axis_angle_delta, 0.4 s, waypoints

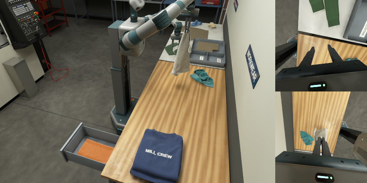R 527 -86 1396, 0 0 -100, -100 -1 0, 6. L 397 383 1007, 0 0 -100, 94 35 0, 59. Base. Camera 640 -1539 1941, -27 73 -63, 94 33 -2

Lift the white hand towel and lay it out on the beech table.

right position: 0.0 0.0 0.0; rotation: 0.26 0.09 0.96 0.2; gripper: 0.5
left position: 0.0 0.0 0.0; rotation: 0.99 -0.15 0.05 0.1
base: 0.0 0.0 0.0
